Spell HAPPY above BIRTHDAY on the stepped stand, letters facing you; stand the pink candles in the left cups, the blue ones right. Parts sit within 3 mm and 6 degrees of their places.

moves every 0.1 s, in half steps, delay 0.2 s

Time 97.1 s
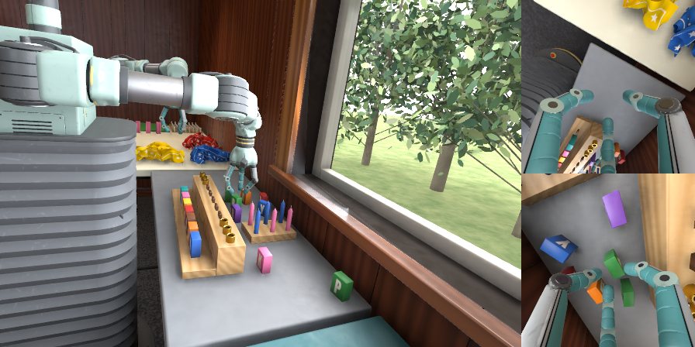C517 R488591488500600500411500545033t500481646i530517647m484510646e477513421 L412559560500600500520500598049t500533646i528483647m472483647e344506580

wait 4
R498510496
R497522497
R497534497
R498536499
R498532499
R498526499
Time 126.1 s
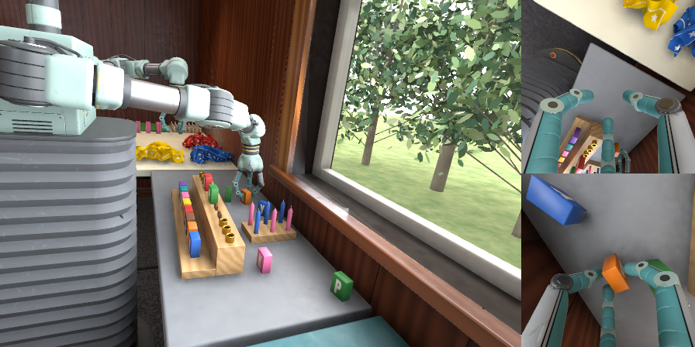C517 R495600504506600504413504549028t500485647i529517648m486509647e467521438 L412559560500600500520500598049t500533646i528483647m472483647e344505580

Ri495497500
Ri495497500m501499500
Ri495497500
Rt500501500i494497499m502500500
Rm503500499
Rt500503499m504501499
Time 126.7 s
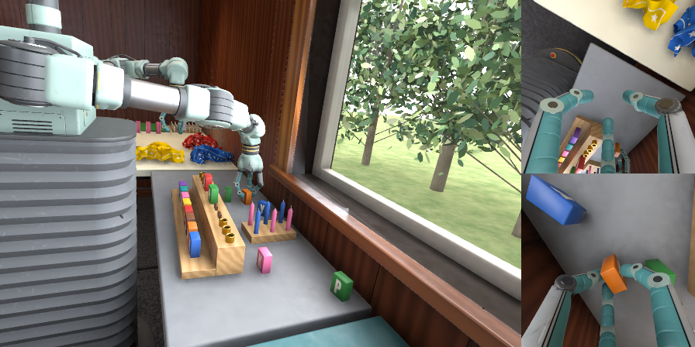C517 R495600504506600504413504549022t500486647i524514649m487507647e467521438 L412559560500600500520500598049t500533646i528483647m472483647e344505580

Rm505501498
hold
Rm505501498
hold
R498494496
R498476496
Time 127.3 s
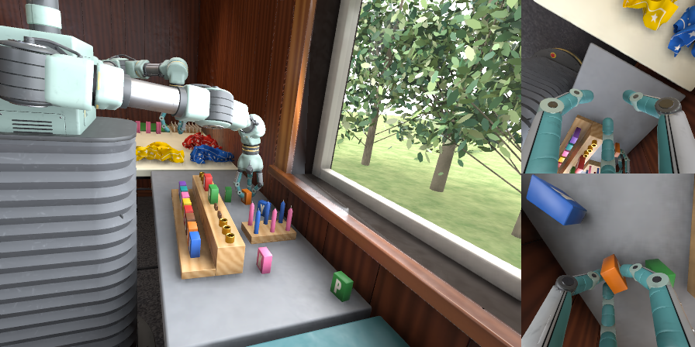C517 R495600504506600504413504549020t500487647i524514649m489507647e467521438 L412559560500600500520500598049t500533646i528483647m472483647e344505580

R495452493
R484420479499504502500
R470398460497508503500
R455390438498512506500
R442392419496514507500
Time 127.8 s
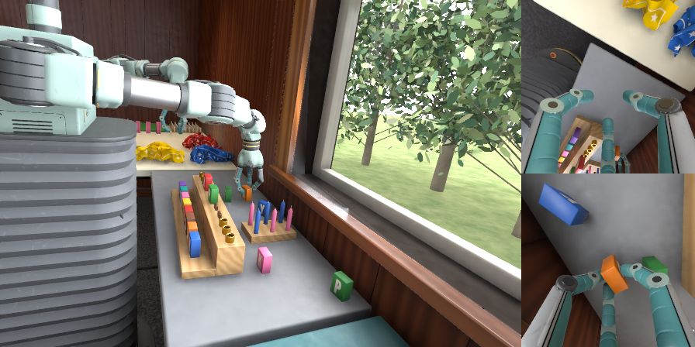C517 R494592503506600503413503550020t500487647i525514649m489508646e470514434 L412559560500600500520500598049t500533646i528483647m472483647e344505580

R434398407496516507500
R429406401496516507500
R423414396495516509500
R421422391495516509500
R419440390495516509500
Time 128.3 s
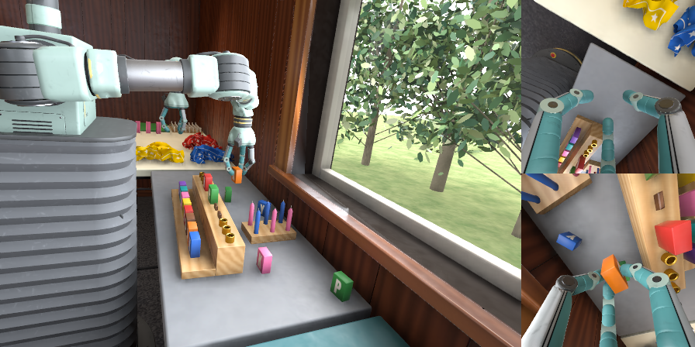C517 R483572487502600501419501558020t500487647i525514649m489508646e478498415 L412559560500600500520500598049t500533646i528483647m472483647e344506580

R424462394496514507500
R442502419498510506500
R465534451499506504500
R484558479
R494562492
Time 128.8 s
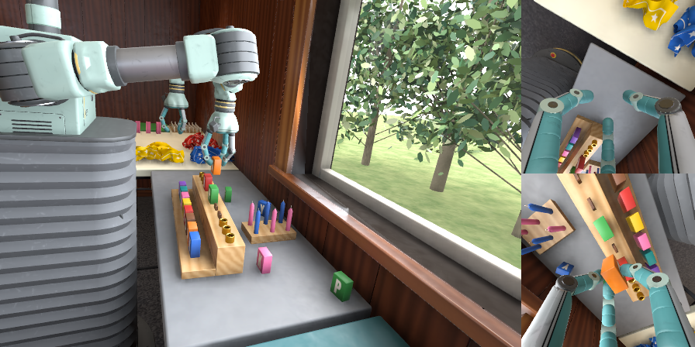C517 R469563469498600500424499565020t500487647i525514649m489508646e480493400 L412559560500600500520500598049t500533646i528483647m472483647e344506580

R497550497
R497532497
R498516496
R498506496500500500500
hold
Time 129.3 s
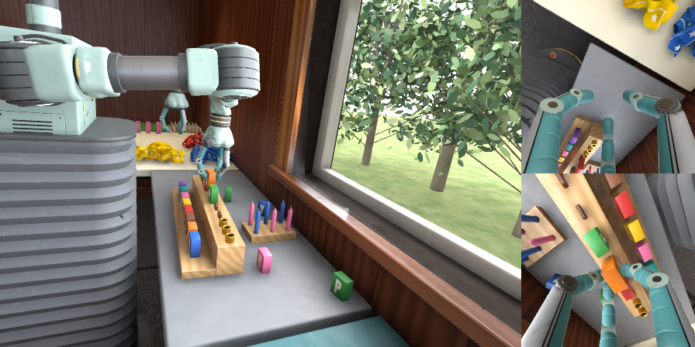C517 R467574467497600499425498566020t500487647i525514649m489508646e481500399 L412559560500600500520500598049t500533646i528483647m472483647e344506580

R498498499
hold
hold
hold
R500504497503502497500
R500514500504504493500
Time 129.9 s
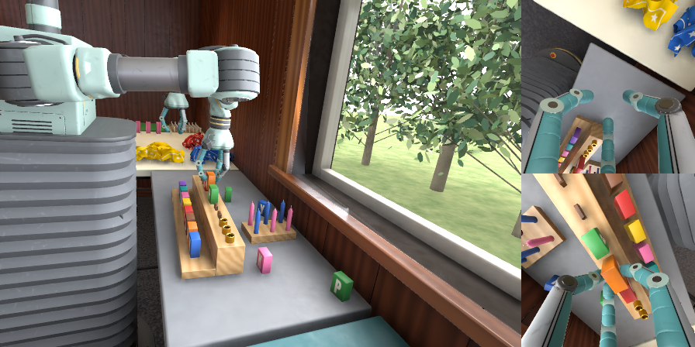C517 R467575467497600499425498566020t500487647i525514649m489508646e481501399 L412559560500600500520500598049t500533646i528483647m472483647e344506580

R500522497
R498526499
R500524497
R500522497
R500514497
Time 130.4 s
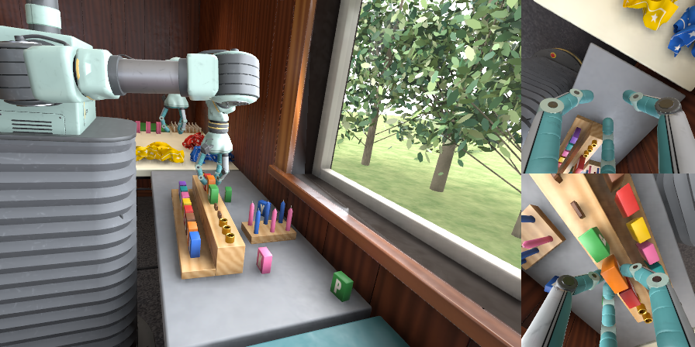C517 R468579467500600500426500568020t500487647i525514649m489508646e482503400 L412559560500600500520500598049t500533646i528483647m472483647e344506580

hold
hold
hold
Rt500496499i505503500m496502500
hold
Rt500495499
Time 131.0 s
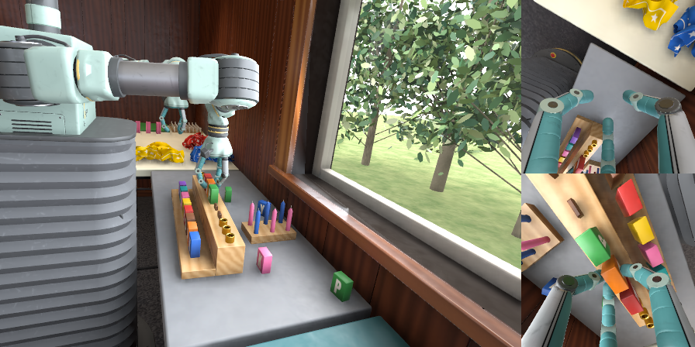C517 R468581467500600500426500568020t500488646i525514649m489507646e482505400 L412559560500600500520500598049t500533646i528483647m472483647e344506580

Rt500495500i504502499m496502500
Rt500497501i502501499m497501500
hold
Rt500500501i500500499
hold
Ri500500499
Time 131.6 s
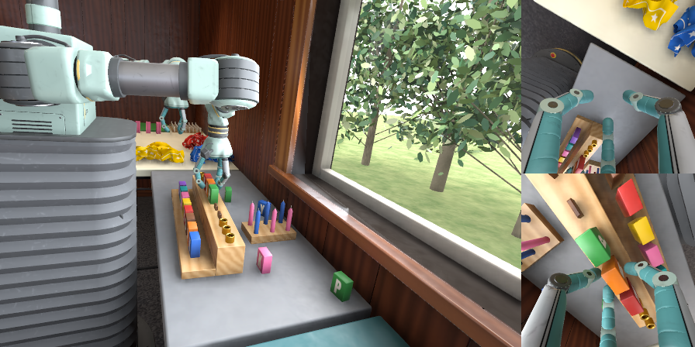C517 R468581467500600500426500568033t500481647i530517647m483510646e482505400 L412559560500600500520500598049t500533646i528483647m472483647e344506580

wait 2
R498468499
R503440500
R522430505501490496500
R545444511503478490500
R567468516506470487500
R579490520507466485500
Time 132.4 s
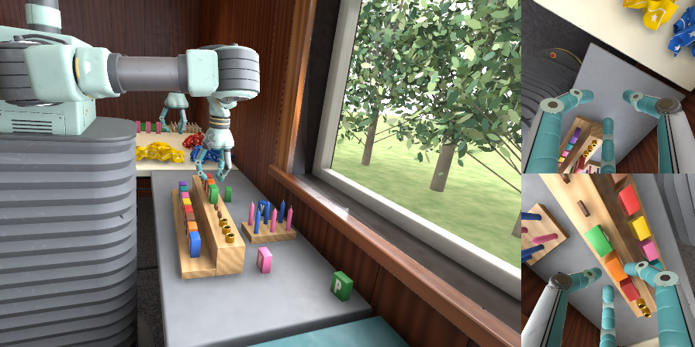C517 R471573468502600501423501564034t500481647i531518647m483510646e481499399 L412559560500600500520500598049t500533646i528483647m472483647e344506580

R584506520507464485500
R584516520507464485500
R582522520509464486500
R582526520509464486500
R582530520511464486500
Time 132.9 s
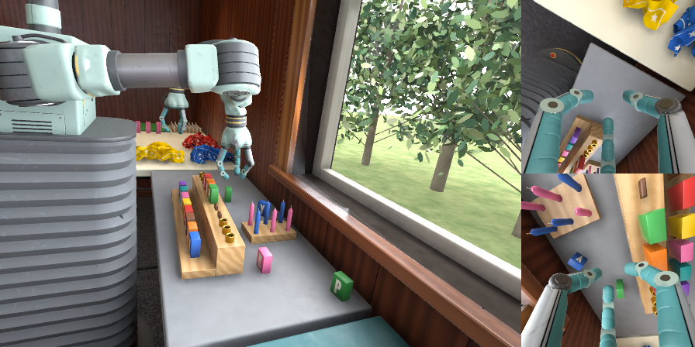C517 R487574472510599507411506544034t500481647i531518647m483510646e481499399 L412559560500600500520500598049t500533646i528483647m472483647e344506580

R582534520511464486500
R577540519513462487500
R572546520512464489500
R557554518510472490500
R542560519506482492500
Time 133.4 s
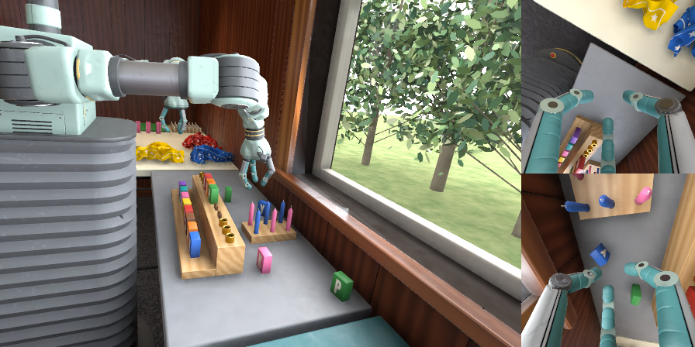C517 R503581477515597518403511521034t500481647i531518647m483510646e482506399 L412559560500600500520500598049t500533646i528483647m472483647e344506580

R523550513504490495500
R512534507
R504516501
hold
hold
